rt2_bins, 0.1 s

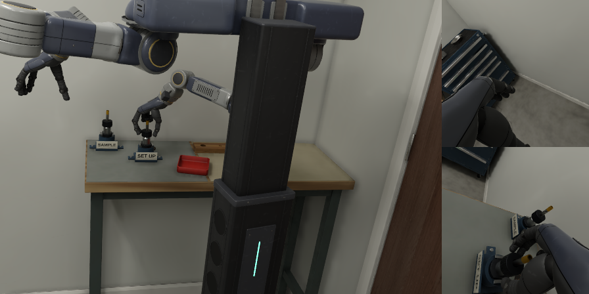R 557 37 105, 0 -1 -100, 62 79 -1, 42, tips 15 18 124, 24 75 125, 6 76 125, -10 41 66, -22 40 59. L 360 399 314, 11 -9 -99, -65 -76 0, 96, tips 15 12 123, 21 -106 124, 4 -106 125, -13 -107 122, -28 -104 102. Base. Camera -956 568 704, 81 -45 -37, -44 -89 11

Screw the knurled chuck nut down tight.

0 128 128 128 128 128 167 156 128 132 128 128 127 128 128 126 128 128 128 128 128 128 128 128 128 128 128 128 128 0 128 128 128 128 128 128 128 128 128 128 128 128 128 128 128 128 128 128
